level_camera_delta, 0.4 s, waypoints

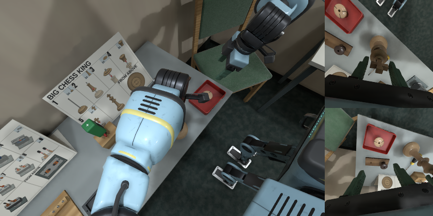R 154 511 356, -34 94 7, -23 -1 -97, 72. L -19 538 188, 0 100 -1, -24 -1 -97, 51. Base. Camera 762, -12 92 37, 99 12 0

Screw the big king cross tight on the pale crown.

R500500500 L500500500500500500473 B500500500
